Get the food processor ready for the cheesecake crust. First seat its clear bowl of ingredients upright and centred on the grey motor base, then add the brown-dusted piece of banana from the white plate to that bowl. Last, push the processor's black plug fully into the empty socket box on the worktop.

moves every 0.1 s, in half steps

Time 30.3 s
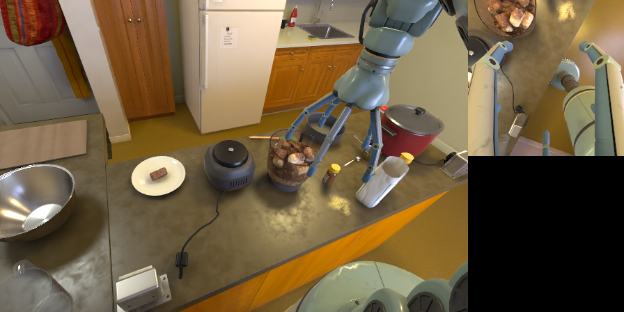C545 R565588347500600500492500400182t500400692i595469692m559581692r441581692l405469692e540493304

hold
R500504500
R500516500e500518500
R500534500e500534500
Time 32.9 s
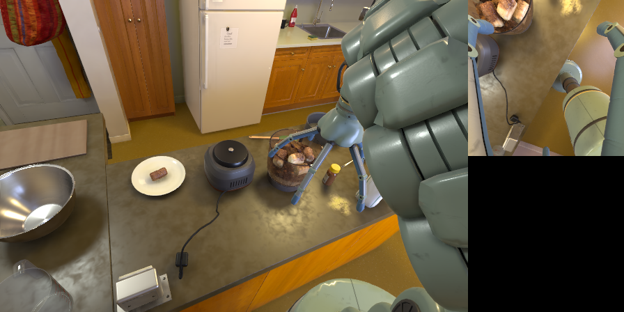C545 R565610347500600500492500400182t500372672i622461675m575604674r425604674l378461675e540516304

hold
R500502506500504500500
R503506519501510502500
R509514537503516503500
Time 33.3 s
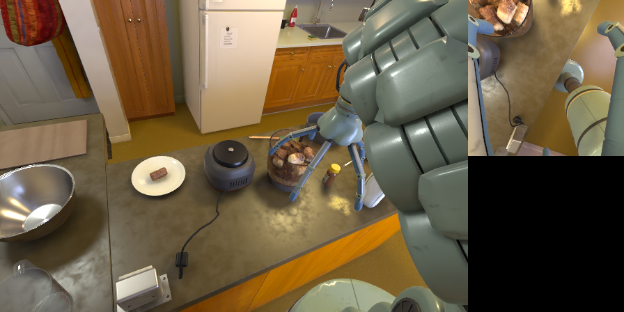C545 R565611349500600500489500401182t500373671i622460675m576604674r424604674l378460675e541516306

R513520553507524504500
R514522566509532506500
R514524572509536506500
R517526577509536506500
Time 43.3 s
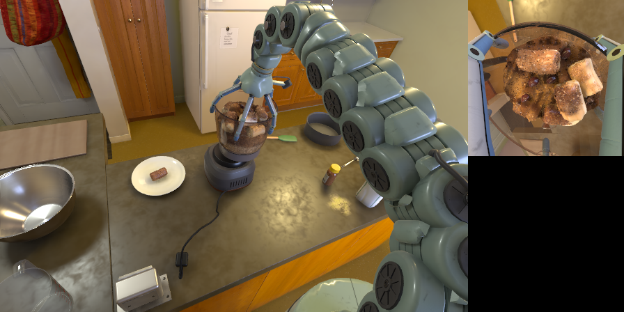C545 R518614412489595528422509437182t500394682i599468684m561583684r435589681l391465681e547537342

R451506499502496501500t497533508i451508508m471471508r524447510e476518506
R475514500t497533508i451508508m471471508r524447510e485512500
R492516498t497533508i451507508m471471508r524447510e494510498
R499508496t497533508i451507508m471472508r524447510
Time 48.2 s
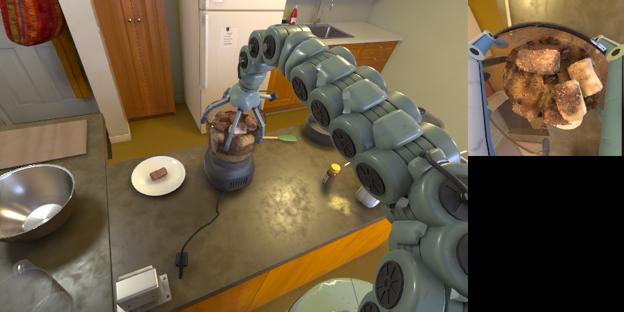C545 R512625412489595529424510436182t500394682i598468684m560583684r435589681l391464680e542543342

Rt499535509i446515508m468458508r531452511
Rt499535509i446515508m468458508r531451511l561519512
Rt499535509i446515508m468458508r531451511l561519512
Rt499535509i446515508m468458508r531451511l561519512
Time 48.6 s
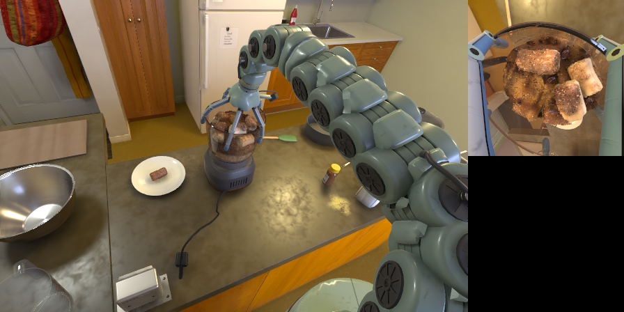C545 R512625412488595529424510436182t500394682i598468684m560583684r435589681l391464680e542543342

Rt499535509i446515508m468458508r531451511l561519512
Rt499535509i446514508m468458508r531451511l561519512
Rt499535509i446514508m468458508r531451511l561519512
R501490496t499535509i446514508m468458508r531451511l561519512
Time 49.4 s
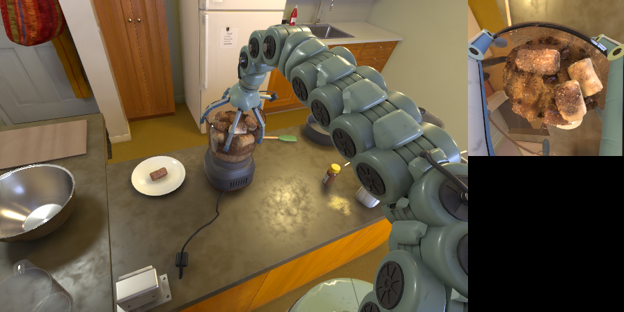C545 R512625412488595529424510436182t500391681i600468684m561584684r434591680l389464680e542543342

R501498498t500500498i502499499m501501500r500501500l499500498
Rt500499498i502499500r499501500l499500499
Rt500493496i510497497m502502502r496505498l493498497
Rt500483491i516495494m505506502r494509497l491497497
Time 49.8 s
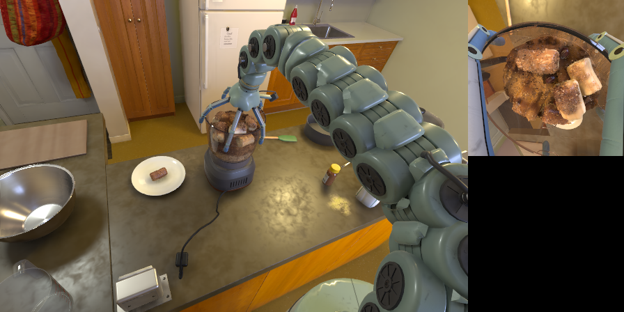C545 R512624412489595529424510436182t500386677i607465681m565589683r431596679l383462677e542543342

Ri517494492m507509498r494509496l493498497
Rt500491496i511497495m507510494
Ri504499497m508511490r498502498
Ri501500499m509513488
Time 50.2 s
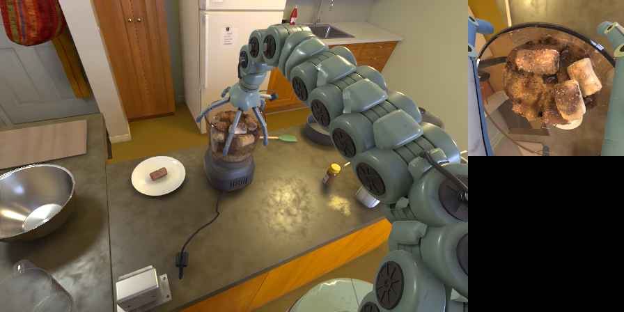C545 R512625412489595529424510436182t500373671i621461675m575603676r425603675l379461675e542543342

Ri501500499m504505495
Rm499499500
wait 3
Rm501501500
R499500502498500501500
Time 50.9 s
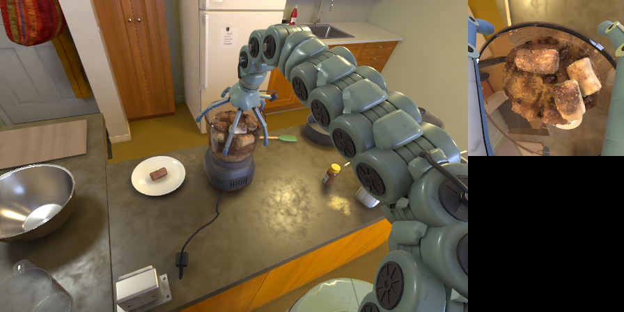C545 R512625412489595528424510436182t500373671i622461674m575603674r425603675l379461675e542543342

R499502502
hold
hold
hold
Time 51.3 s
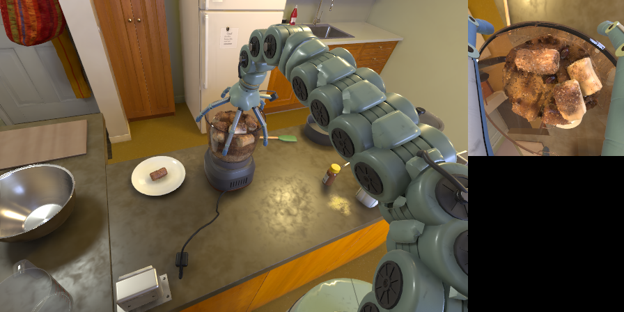C545 R512625412488595528424509436182t500373671i622461674m576604674r425603675l379461675e543544343

hold
R503484497
R504464491
R508434484e506460485
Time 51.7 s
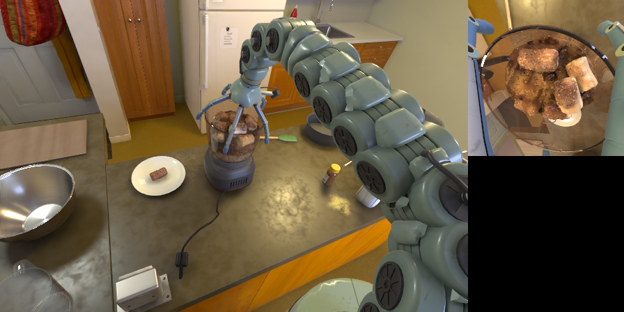C545 R513622411488595528424509436182t500373671i622461674m576604674r425603675l379461675e543541342

R508412479e511454482
R503398474499500502500e511448480
R492398469498502508500t500502503i497501501m498497501r502498501l503501501e510444476
R463418461497504520500t500508507i491503505m494492504r505493504l508503504
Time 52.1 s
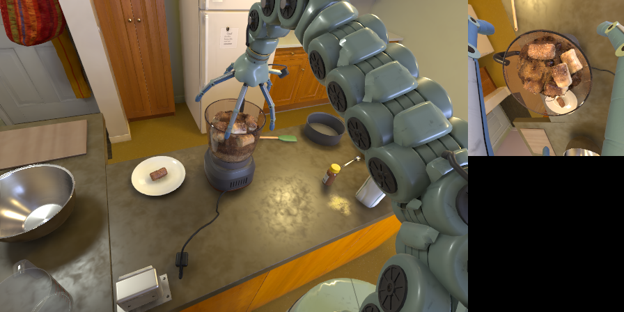C545 R512600405485595528423506437182t500374673i620461675m574602675r426602675l380461675e544530337

R434446454496504530500t500512510i488504508m493490507r507490507l512504507
R415472453499504537500t500512510i489504508m493491508r507491508l511504508
R408486455500506539500t500510508i489503508m493490509r507491509l511504509
R410492458500506539500t500509507i488504508m492489509r507490508l511503508
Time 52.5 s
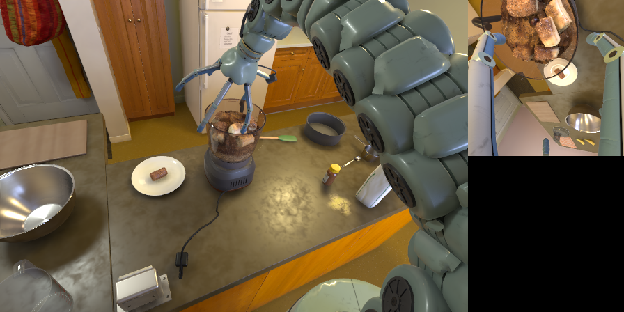C545 R493594395462588528422485440182t500389685i606466685m565590685r434590685l394466685e539521325

R409494460500506539500t500510506i488504508m492489508r508489508l512504508
R407498461500506539500t500509505i489504505m492489505r508489505l513504505
R407506461500506539500t500509503i489504503m492489502r507490503l512504503
R406520465502506540500t500507502i489503501m493491501r506491501l510503501
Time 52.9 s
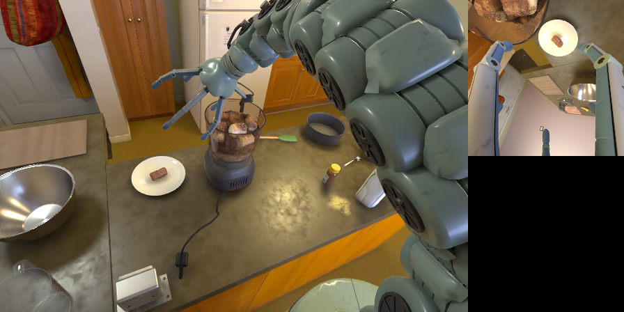C545 R473593388439573530427463443178t500402692i590471692m555575692r445576692l410471692e531519316

R409538470504508538500t500506500i489504500m493491500r507491500l511504500
R417564478508510533500t500506500i490503500m493491500r506491500l510503500
R428586489510510525500t500507500i490503500m494491500r506491500l510503500
R446600500510510517500t500510500i490503500m494491500r506491500l510503500e466570528
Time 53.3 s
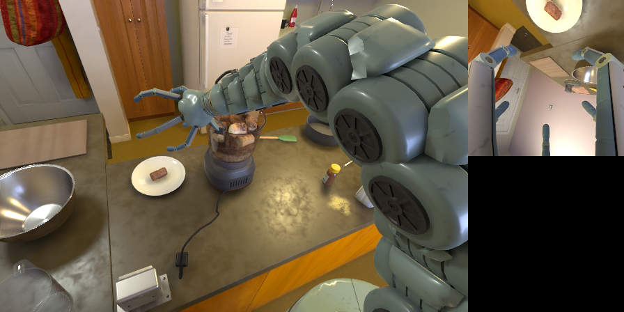C545 R457604384427558537433450445157t500409692i578475692m547565692r452566692l422475692e525526316

R462610511510510511500t500510500i490503500m493491500r506491500l510503500
R473610518512512503500t500510500i490503500m494491500r506491500l510503500
R476608519513514497500t500509500i490503500m494491500r507491500l510503500
R477594517512516487500t500509500i490503500m493491500r507491500l511503500
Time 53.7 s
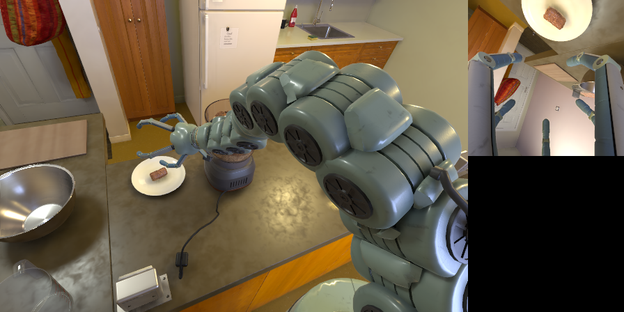C545 R450630388429552547429453447126t500424692i564479692m538553692r461554692l436479692e516544321

R480582511509518473500t500510500i490503500m493491500r507491500l511503500
R483556508507518467500t500510500i489503500m494491500r507491500l511504500
R487542503505518464500t500510500i490503500m497496500r503496500l504501500
R491534502501518463500t500510500i496501500m498497500r503496500l504501500
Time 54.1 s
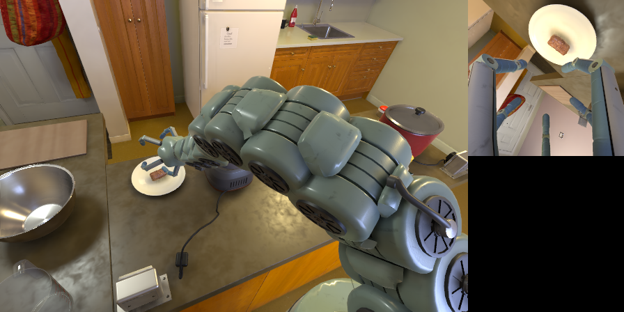C545 R449643389449565557415473455103t500437692i551483692m532544692r468545692l447483692e502551315

R489530501499516463500t500510500i497501500l504501500
R486532507495514465500t500499500r501499500l501500500
R487536511488514468500t500509499i482506498m489485498r511485498l517506498
R493536517483510477500t500502500i499500500m500499500r500499500l501500500
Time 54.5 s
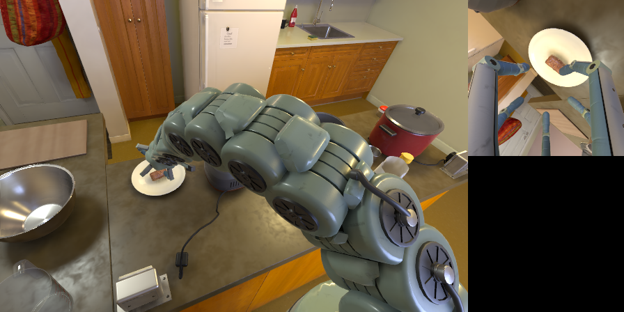C545 R448652390471578555407491464083t500445692i542486691m526536691r474536691l456486691e493553316

R497532520481506485500t500504500i503499500
R501532519480504491500t500502500i508497501m505507501r495507501l493498501
R501536519474502495500t500502500i503499500m502503500r498503500l497499500
R501536521471500501500
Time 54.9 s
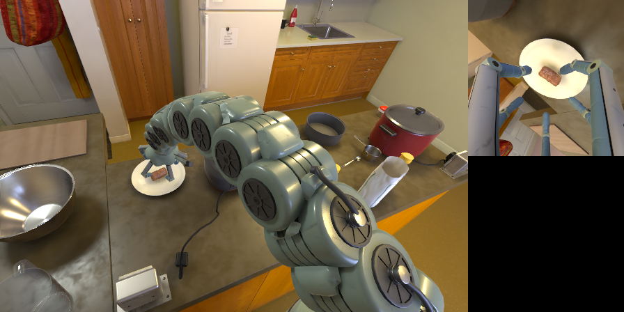C545 R449659392477587543406491468091t500448692i549484692m530541692r470542692l451484692e493558327

R503530519476500504500e509540544
R501520513484498504500e509526536
R498510506491498504500e508516519
Re500510506
